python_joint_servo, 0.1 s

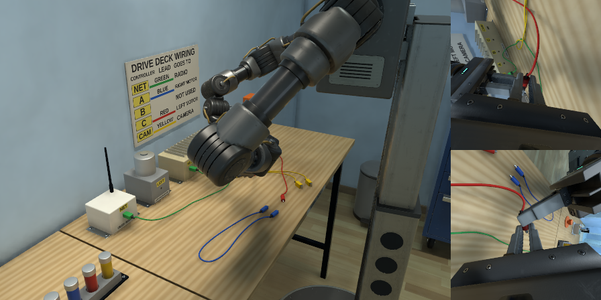R joints 57 6 -87 68 -59 13 116, 405 86 116, -40 60 -69, -30 63 72, 13. L joints 42 38 -113 120 31 -51 119, 378 84 114, 56 -47 -68, -31 64 -70, 13. Torso joints 933. Base. Camera 12 1101 681, 33 -84 -42, -93 -36 0
right.servo_j([0.988, 0.099, -1.517, 1.179, -1.025, 0.227, 2.024])
right.gripper.move(0.013)
left.servo_j([0.727, 0.656, -1.978, 2.096, 0.548, -0.898, 2.071])
left.gripper.move(0.013)
torso.move(0.933)
base.move(0.000, 0.000, 0.000)

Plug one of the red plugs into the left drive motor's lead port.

right.servo_j([0.988, 0.098, -1.517, 1.177, -1.025, 0.229, 2.023])
right.gripper.move(0.030)
left.gripper.move(0.000)
